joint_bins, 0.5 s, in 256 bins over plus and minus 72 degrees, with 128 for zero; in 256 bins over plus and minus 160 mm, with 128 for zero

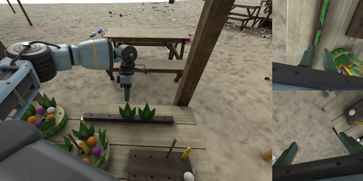R joints 9 118 31 129 -57 86 -132, 325 -327 336, 0 0 -100, 0 100 0, 110. L joints 113 37 -103 78 -70 89 -30, 518 231 152, -28 -10 -96, -90 -33 29, 28. Torso joints 465. Base. Head 23 42. Camera 153 32 570, 68 29 -67, 39 -92 0

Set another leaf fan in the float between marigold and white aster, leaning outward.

128 128 128 128 128 128 128 255 125 128 127 130 126 125 129 64 128 128 128 128 128 128
